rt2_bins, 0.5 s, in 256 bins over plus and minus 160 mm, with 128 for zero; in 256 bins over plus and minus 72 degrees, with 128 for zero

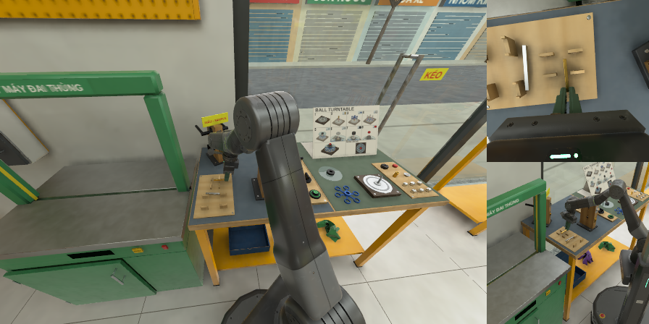R 231 558 27, -13 11 -99, 62 78 0, 5. Base. Head 47 38. Camera -111 66 589, 54 58 -61, 73 -68 0

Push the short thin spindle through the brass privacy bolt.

0 131 114 147 127 126 161 255 128 128 128 128 128
